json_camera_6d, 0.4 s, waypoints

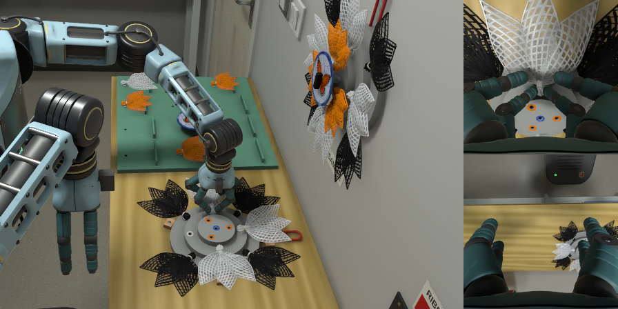R -235 121 813, -11 78 62, -16 -63 76, 112, tips 19 -66 131, 19 66 131, -19 66 131, -19 -66 131. L -48 118 1271, -13 71 70, 98 -2 19, 28, tips 19 22 109, 19 -22 109, -19 -11 130, -19 11 130. Base. Camera 926, 11 -78 -62
{"right": {"position": [-0.235, 0.121, 0.813], "rotation": [-0.980, 0.015, -0.197, -0.162, -0.632, 0.758], "gripper": 0.112, "thumb": [0.019, -0.066, 0.131], "index": [0.019, 0.066, 0.131], "middle": [-0.019, 0.066, 0.131], "ring": [-0.019, -0.066, 0.131]}, "left": {"position": [-0.048, 0.118, 1.271], "rotation": [-0.148, -0.707, 0.691, 0.981, -0.016, 0.194], "gripper": 0.028, "thumb": [0.019, 0.022, 0.109], "index": [0.019, -0.022, 0.109], "middle": [-0.019, -0.011, 0.130], "ring": [-0.019, 0.011, 0.130]}, "base": [0.000, 0.000, 0.000]}

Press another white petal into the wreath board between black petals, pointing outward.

{"right": {"position": [-0.236, 0.121, 0.813], "rotation": [-0.980, 0.015, -0.197, -0.162, -0.632, 0.758], "gripper": 0.112, "thumb": [0.019, -0.066, 0.131], "index": [0.019, 0.066, 0.131], "middle": [-0.019, 0.066, 0.131], "ring": [-0.019, -0.066, 0.131]}, "left": {"position": [-0.050, 0.128, 1.280], "rotation": [-0.148, -0.708, 0.691, 0.981, -0.016, 0.194], "gripper": 0.027, "thumb": [0.019, 0.022, 0.109], "index": [0.019, -0.021, 0.109], "middle": [-0.019, 0.002, 0.124], "ring": [-0.019, -0.002, 0.125]}, "base": [0.000, 0.000, 0.000]}
